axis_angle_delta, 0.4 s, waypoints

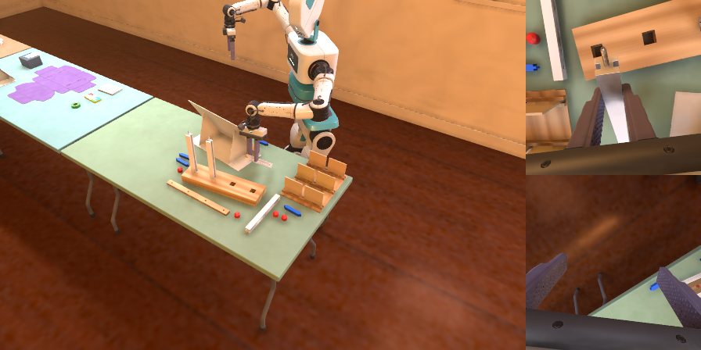R 429 -401 364, 0 0 -100, 0 100 0, 128. L 448 444 187, 4 17 -98, 74 -67 -9, 25. Base. Camera 694 1839 1334, -15 -73 -66, -98 20 1

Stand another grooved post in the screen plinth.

right position: 0.0 0.1 0.0; rotation: 0.95 -0.28 -0.12 0.3
left position: 7.3 0.5 8.0; rotation: 0.73 -0.69 0.06 23.3; gripper: 0.0
base: -0.1 0.0 0.0
